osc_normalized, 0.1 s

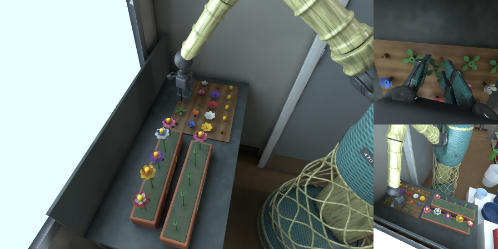R 638 -634 76, 1 -1 -100, -64 -77 0, 32. Base. Camera 808 221 912, -13 -62 -78, -97 22 -2

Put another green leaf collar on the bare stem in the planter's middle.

[0.021, 0.114, 0.090, 0.000, -0.003, -0.032, 0.48, 0.000, 0.000, 0.000]
